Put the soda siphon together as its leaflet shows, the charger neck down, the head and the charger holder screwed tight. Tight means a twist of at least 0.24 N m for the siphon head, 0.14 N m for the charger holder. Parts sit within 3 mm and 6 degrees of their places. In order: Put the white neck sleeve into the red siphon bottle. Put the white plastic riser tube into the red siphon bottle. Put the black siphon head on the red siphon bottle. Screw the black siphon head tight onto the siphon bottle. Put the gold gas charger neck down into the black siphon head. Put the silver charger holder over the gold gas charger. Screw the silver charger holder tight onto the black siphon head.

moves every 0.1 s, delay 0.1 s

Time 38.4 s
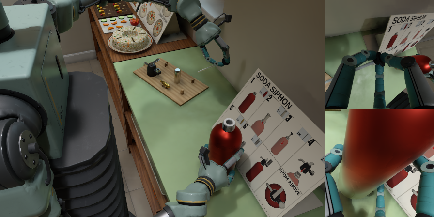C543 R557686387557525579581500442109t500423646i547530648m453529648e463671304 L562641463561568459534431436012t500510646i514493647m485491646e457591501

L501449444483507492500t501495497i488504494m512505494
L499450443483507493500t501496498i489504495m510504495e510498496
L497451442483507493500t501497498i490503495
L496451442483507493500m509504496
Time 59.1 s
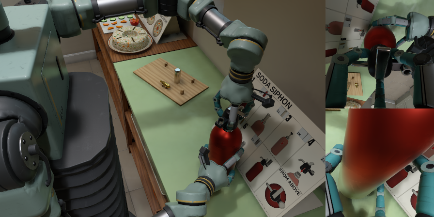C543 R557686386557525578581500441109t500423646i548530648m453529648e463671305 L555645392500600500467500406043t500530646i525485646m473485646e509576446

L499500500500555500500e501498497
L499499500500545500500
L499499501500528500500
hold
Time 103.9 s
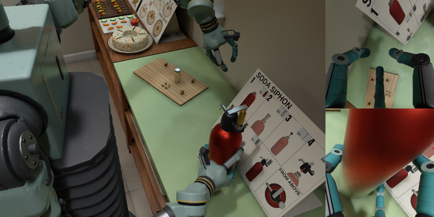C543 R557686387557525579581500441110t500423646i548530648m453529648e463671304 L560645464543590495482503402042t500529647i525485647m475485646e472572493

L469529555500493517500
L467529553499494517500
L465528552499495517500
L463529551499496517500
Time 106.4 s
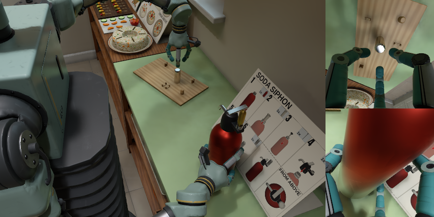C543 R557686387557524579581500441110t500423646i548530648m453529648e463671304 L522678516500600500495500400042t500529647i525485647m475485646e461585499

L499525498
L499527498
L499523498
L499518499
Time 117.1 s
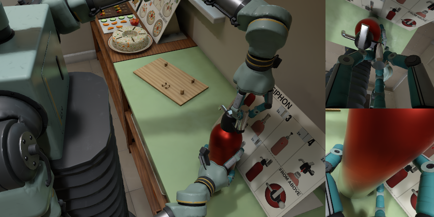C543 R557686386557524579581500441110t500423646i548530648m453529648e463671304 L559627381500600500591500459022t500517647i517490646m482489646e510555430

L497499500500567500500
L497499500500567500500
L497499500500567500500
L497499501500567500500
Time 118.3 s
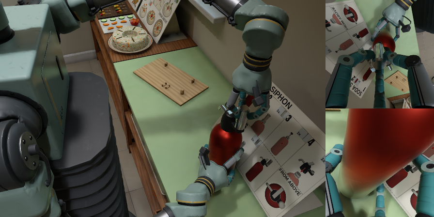C543 R557686386557524579581500441110t500423646i548530648m453529648e463671304 L558627381500600500407500464022t500517647i517490646m482489646e509554431

L498499501500504500500t499491496
Lt499491496
Lt499491496
Lt500492497i491506496m509505496
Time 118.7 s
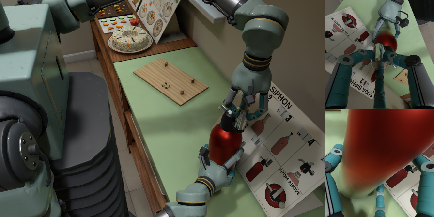C543 R557686386557524579581500441110t500423646i548529648m453529648e463671304 L558627381500600500403500476023t500517647i518490646m482489646e509554431

Lt500497499i497502499m503502499
Lt500501500i501500500m499500500
Lt500502500i502499500m498499500
Lt500503500i503498500m497499500
Lt500504500i503498500m496498500
Lt500507500i504497500
Lm498499500
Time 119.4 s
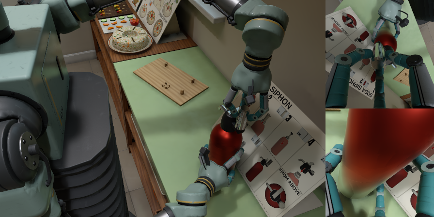C543 R558686386557524579581500441110t500423646i548530648m453529648e463671304 L558627382500600500403500476030t500521647i522488647m479488646e509554431

Li501500500
Li499501500
L499498500500499500500i499501500
L499498500500493500500
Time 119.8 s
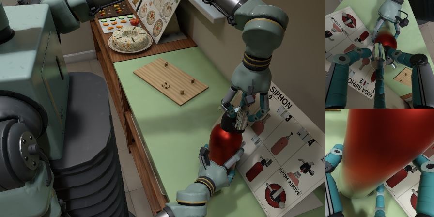C543 R558686386557524579581500441110t500423646i548530648m453529648e463671304 L558627382500600500403500476037t500526647i523487647m477487646e509554431

L499498500500484500500
L498499500500468500500
L498499500500452500500
L498499500500440500500
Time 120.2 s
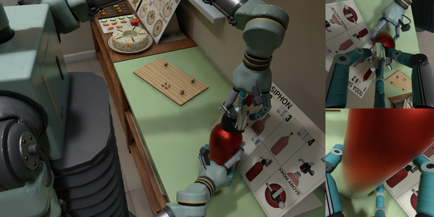C543 R558686386557524579581500441110t500423646i548530648m453529648e463671304 L558627382500600500412500452037t500526647i523487647m477487646e509554431

L499498500500435499500
L499498500500433499500
L499498500500432500500
L499498500500432500500
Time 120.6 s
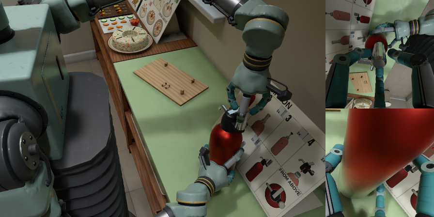C543 R558686386557524579581500441110t500423646i548530648m453529648e463671304 L558627382500600500471500404037t500526647i523487647m477487646e509554431

L499499500500432500500
L498499500500432500500
L498499500500432500500
L498499500500432500500
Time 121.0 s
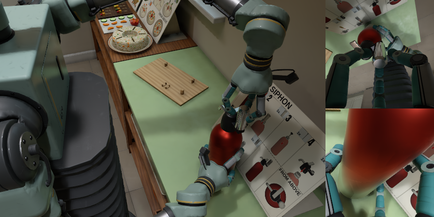C543 R558686386557524579581500441110t500423646i548530648m453529648e463671304 L558627381500600500551500414037t500526647i523487647m477487646e509555431

L499499500500432500500
L499498500500432500500
L499498501500432500500
L499499501500432500500
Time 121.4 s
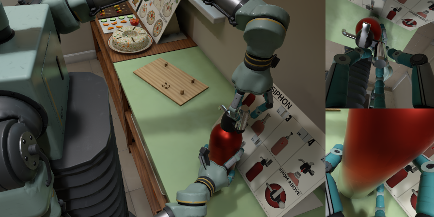C543 R558686386557524579581500441110t500423646i548530648m453529648e463671304 L558627381500600500598500479037t500526647i523487647m477487646e509555431

L498499501500432500500
L498499500500432500500
L498498500500432500500
L499498500500432500500
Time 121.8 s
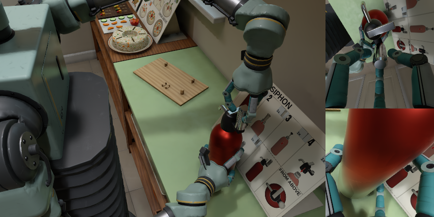C543 R558686386557524579581500441110t500423646i548530648m453529648e463671304 L558627382500600500581500558037t500526647i523487647m477487646e509556431

L499498500500432500500e501499495
L499499500500432500500
L499499500500433500500
L499499500500441500500
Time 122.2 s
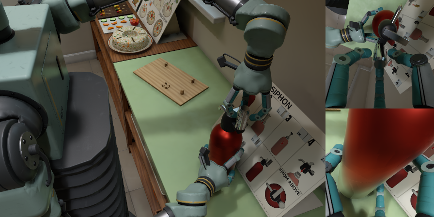C543 R557686386557524579581500441110t500423646i548530648m453529648e463671304 L559627381500600500512500599037t500526647i523487647m477487646e509555431

L499498500500453500500t500495500i496502500m503502500
L498498500500470500500t500494500m504503500
Lt500494500i496502500
Lt500494500i496503500m504502500
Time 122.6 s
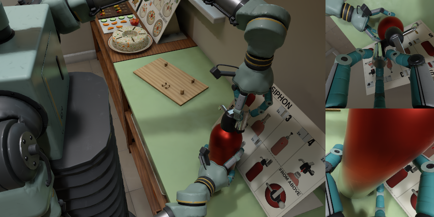C543 R558686386557524579581500441110t500423646i548530648m453529648e463671304 L559627381500600500461500592029t500522647i520488647m480488646e509555431

Lt500499499i496503500m504502500
Lt500500499i499500500m502501500
L499499500500503500500t500493497i494503497m506504497
L499499500500517500500t500487495i488506494m511507494
L498499500500533500500t500484493i483509491m516509491
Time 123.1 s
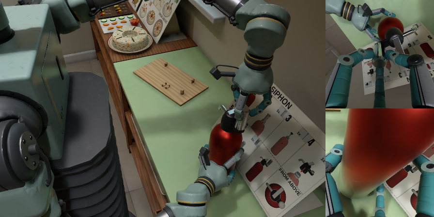C543 R557686386557524579581500441110t500423646i548530648m453529648e463671304 L559627381500600500460500592025t500521647i519489647m482490647e509555431

L498499500500551500500t500486494i484510491
L498499500500562500500
L498499500500569500500i486511492
L498498500500571499500
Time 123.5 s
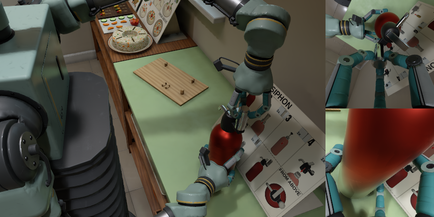C543 R557686386557524579581500441110t500423646i548530648m453529648e463671304 L559627381500600500511500599022t500518646i516489646m482491646e509555431

L498499501500571499500
L498499501500571500500
L498499501500571500500
L498499500500572500500
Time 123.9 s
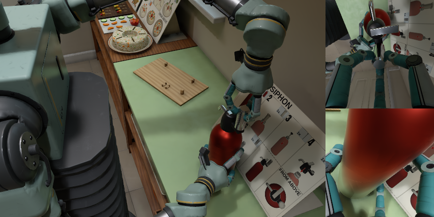C543 R557686386557524579581500441110t500423646i548530648m453529648e463671304 L559627382500600500582500557022t500518646i517489646m482491646e509555431

L498499501500572500500
L498499501500572500500
L498499501500571500500i487512492m517507491
L499499501500571500500
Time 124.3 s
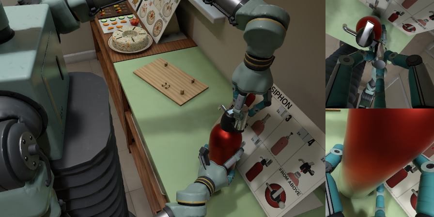C543 R557686386557524579581500441110t500423646i548529648m453529648e463671304 L559627382500600500596500473022t500518646i516489646m482491646e509555431

L499499501500572500500
L499499501500572500500
L499499501500572500500
L499499501500571500500
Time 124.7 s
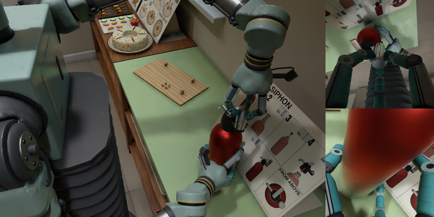C543 R557686386557524579581500441110t500423646i548530648m453529648e463671304 L559627382500600500542500409022t500518646i517490646m483490646e509554430

L499499501500571500500
L499499501500571500500
L499499501500572500500
L499499501500570500500
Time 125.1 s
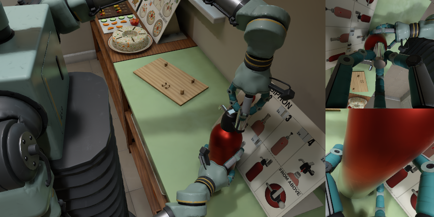C543 R558686386557524579581500441110t500423646i548530648m453529648e463671304 L559627382500600500458500409022t500519646i517490646m483490646e509554430

L499498500500563500500
L499498500500552500500
L499498500500533499500
L499498500500516499500
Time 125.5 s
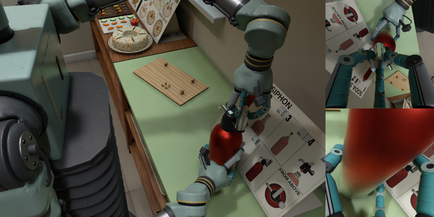C543 R558686386557524579581500441110t500423646i548530648m453529648e463671304 L559627382500600500407500465022t500519647i517490646m483490646e509554430

hold
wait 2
Lt500490496i489508494m512506494
L498498501t500497498i496503498m504502498
Lt500501500i501500500m499500500
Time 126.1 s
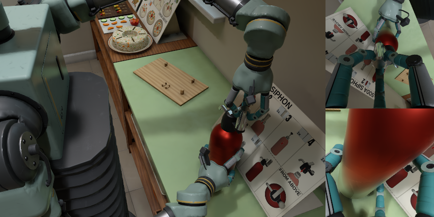C543 R558686386557524579581500441110t500423646i548530648m453529648e463671304 L559627381500600500402500478023t500519647i517490646m483490646e509554430

Lt500502500i502499500m498499500
Lt500503500i503498500m497498500
Lt500503500i503498500m497498500
Lt500505499i503498500m497498500
hold
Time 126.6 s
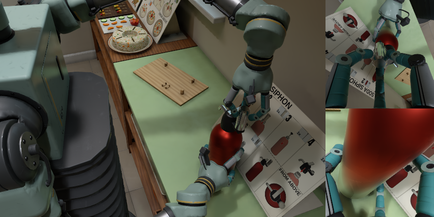C543 R558686386557524579581500441110t500423646i548530648m453529648e463671304 L559627382501600500402501478031t500523647i521488646m479489646e509554430

Lt500502500m498499500
hold
L498499500500499500500
L498499500500493500500
L498499500500484500500
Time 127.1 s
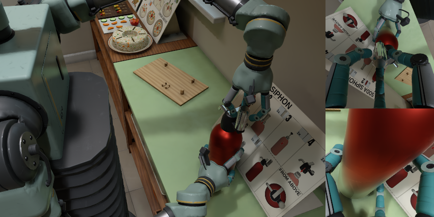C543 R558686386557524579581500441110t500423646i548530648m453529648e463671304 L559627382501600500403501478036t500526647i523487646m477487646e509554430

L499499500500467500500
L499499500500451500500
L498498500500440500500
L498498500500435500500
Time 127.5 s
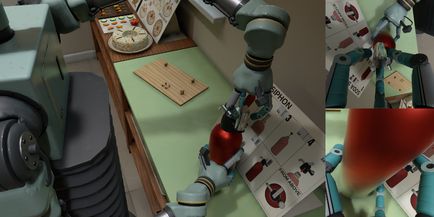C543 R558686386557524579581500441110t500423646i548530648m453529648e463671304 L559627382500600500416500446036t500526647i523487646m477487646e509554430

L498498500500433500500
L498499500500432499500
L498499500500431499500
L498499500500431499500
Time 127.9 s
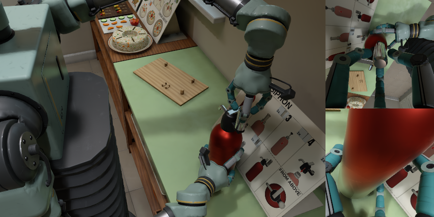C543 R558686386557524579581500441110t500423646i548530648m453529648e463671304 L559627381500600500480500402036t500526647i523487646m477487646e509554430

L499498501500432500500
L498499501500432500500
L498499500500432500500
L498499500500431499500
